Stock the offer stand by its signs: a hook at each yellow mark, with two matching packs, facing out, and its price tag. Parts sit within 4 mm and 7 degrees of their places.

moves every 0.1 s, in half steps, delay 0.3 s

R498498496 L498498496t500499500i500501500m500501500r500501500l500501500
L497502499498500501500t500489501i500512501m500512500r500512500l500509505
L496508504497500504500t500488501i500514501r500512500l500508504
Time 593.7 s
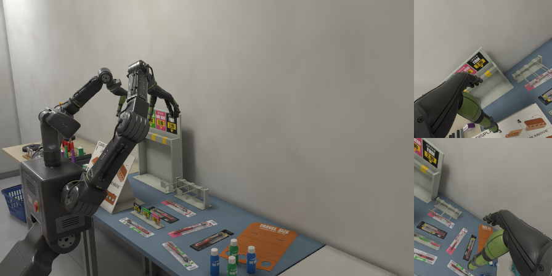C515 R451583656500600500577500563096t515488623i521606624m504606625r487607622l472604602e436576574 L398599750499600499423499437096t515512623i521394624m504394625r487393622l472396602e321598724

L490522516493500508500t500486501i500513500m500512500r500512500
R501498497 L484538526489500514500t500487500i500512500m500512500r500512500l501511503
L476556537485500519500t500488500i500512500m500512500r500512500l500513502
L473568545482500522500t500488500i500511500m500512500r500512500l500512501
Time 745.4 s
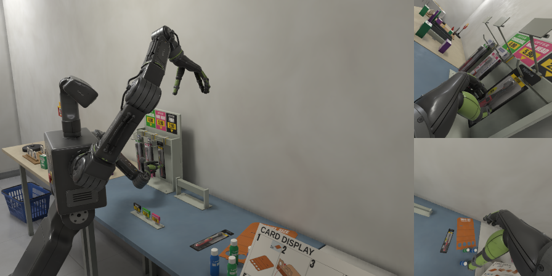C515 R482553624500600500589500545096t515488623i521606624m504606625r487607622l472604602e451545547 L429678777571503570570504429030t515477624i521431625m504432625r487434621l472433610e361629730

L498498496
hold
hold
L498496496
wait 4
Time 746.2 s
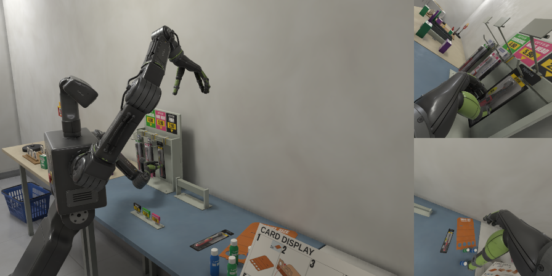C515 R482553624500600500589500545096t515488623i521606624m504606625r487607622l472604602e451545547 L429678777571503570570504429028t515475624i521432625m504432625r487431621l473430610e361629730

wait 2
R501508497498502501500t500511501i500489501m500488500r500488500l500491504 L493494490
R504522500497506504500 L482494482498498501500
R510542506496512506500t500513501i500487500m500488500r500489500l500493503 L466488477497498504500
R516560510493518508500t500512500i500489500m500488500r500489500l501492503 L456480475496498506500
R521584514491522509500t500512500i500488500m500488500r500488500l501481503 L446466478493494508500
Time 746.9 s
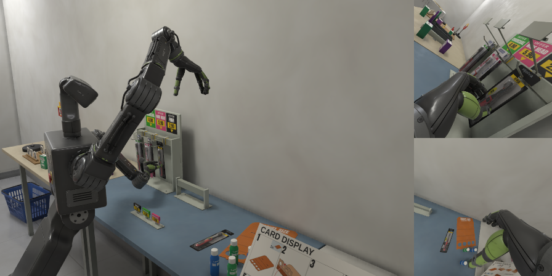C515 R483554624500600499590501544090t515494624i521598626m504599625r488600622l472599605e451545547 L428678776571503570570504429028t515475624i521432625m504432625r487431621l473430610e360629730

R522598516489526510500t500511500i500488500m500488500r500489500l500481502e521516523 L442458482490490507500
R523606515489528510500t500511500i500488500m500488500r500488500l500487500e521516528 L436448483488488504500
R522606513491530509500t500510500i500489500m500488500r500488500e524520530 L429442484487484500500
R520608512492530506500t500509500i500495500m500495500r500495500l500497500e525524532 L424434482486478494500
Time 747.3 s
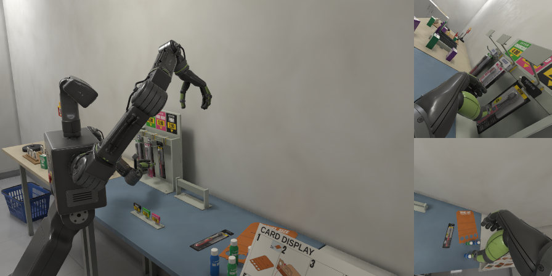C515 R486570627493600494595509531060t515509624i521583625m504584625r488585622l473582609e455548550 L417673772568510573573504431028t515475624i521432625m504432625r487431621l473430610e351624731

R519608511491528505500t500502500i500496500m500496500r500495500e524526535 L426422482486474485500
R518606509493526504500t500503500e525528537 L438404489487474471500
R516606510495528503500t500506499i500495499m500497499e525530537 L455386496490474458500
R513606509494526501500t500503500i500499500m500499500e523530540 L482376500494480447500
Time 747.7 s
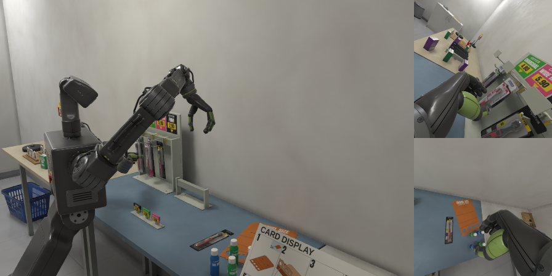C515 R491594631485598489598516508037t515521625i521572625m504573625r488574622l472573609e460552556 L401660769558517580582496442028t515475624i521432625m504432625r487431621l473430610e336617730

R513606504493526499500i500501500e523532540 L505372506497484441500
R513606503496526497500e522536538 L525374510497490441500
R513606503498526496500t500499500e520538539 L539374511498496443500
R510604502497526495500e520544539 L549376513498500447500
